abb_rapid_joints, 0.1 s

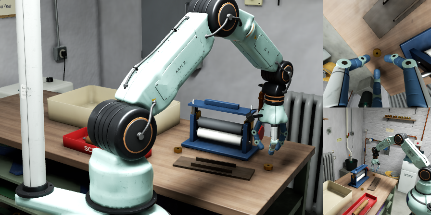R joints 24 43 82 3 52 -46, 531 -238 79, -1 1 -100, 94 35 0, 38, tips 0 -27 147, 23 14 146, -23 13 146. Torso joints 319. Base. Camera -835 -469 638, 87 39 -30, 41 -91 0
MoveAbsJ [24.2,42.8,82.2,2.7,52.0,-46.1], vmax, fine, tool0;
g_MoveTo 37.7;
Set_thumb [0.0,-26.9,146.7];
Set_index [23.3,13.5,146.4];
Set_middle [-23.3,13.0,146.4];
Set_torso [319.5];
Set_base [0.0,0.0,0.0];

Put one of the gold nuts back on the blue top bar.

MoveAbsJ [24.1,44.6,82.9,2.4,49.1,-47.7], vmax, fine, tool0;
g_MoveTo 38.0;
Set_thumb [0.0,-27.4,146.8];
Set_index [23.0,13.7,146.5];
Set_middle [-23.6,13.1,146.5];
Set_base [0.0,0.1,0.0];
